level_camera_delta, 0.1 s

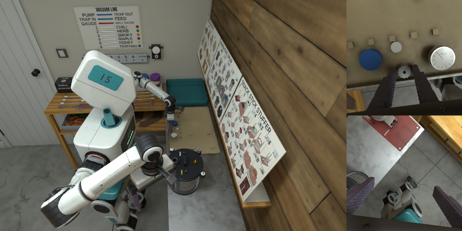R -67 702 378, 0 100 0, -81 0 -58, 128. L -27 1121 1140, 0 100 0, 4 0 -100, 36. Base. Camera 1997, 0 66 75, 100 1 0

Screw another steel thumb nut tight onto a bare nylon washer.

R500500500 L500506500500500500500 B500500500
